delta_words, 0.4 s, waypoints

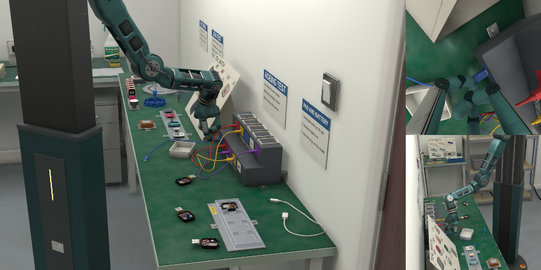R 42 726 1900, 22 98 -3, 63 -16 -76, 7, tips 0 -7 146, -18 -11 98, -6 3 147. Base. Camera 775, 0 35 94, 100 -1 0

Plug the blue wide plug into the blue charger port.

R right 16 up 3 away 3 tipright 1 open 1t500513491i500500501m515492488 B500500500
